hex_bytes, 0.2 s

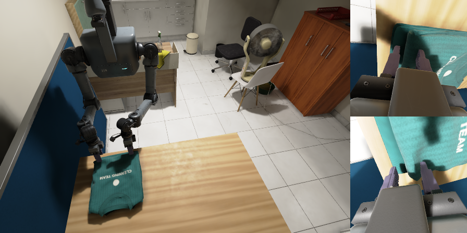R -469 967 520, 5 98 -21, 23 -22 -95, 47. L -280 972 569, 6 97 -25, 22 -26 -94, 36. Base. Camera 1838, 1 75 67, 100 -1 0

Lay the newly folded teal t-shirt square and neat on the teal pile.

7FB7E08748008008007FA8087D98668008008009E9800800800
